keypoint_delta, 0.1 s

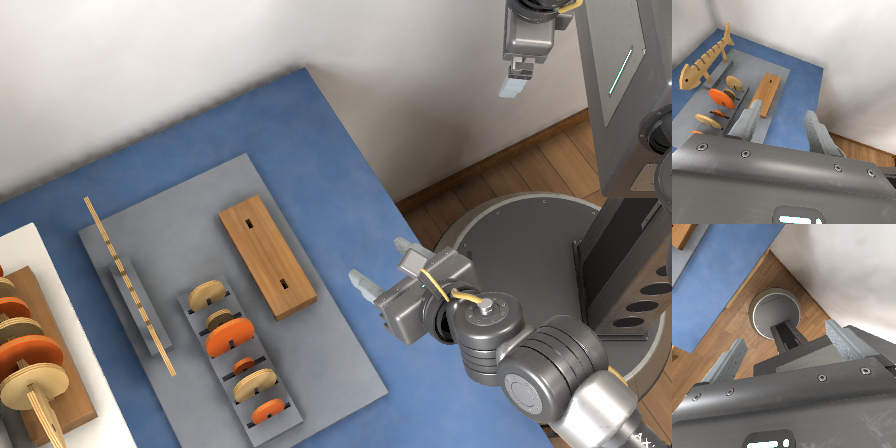R 219 889 676, -1 97 23, 9 -23 97, 110. L 64 1010 439, -50 57 65, 79 0 61, 60. Base. Camera 1277, 1 90 44, 100 -1 0

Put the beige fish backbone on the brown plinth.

R499500501 L497501500
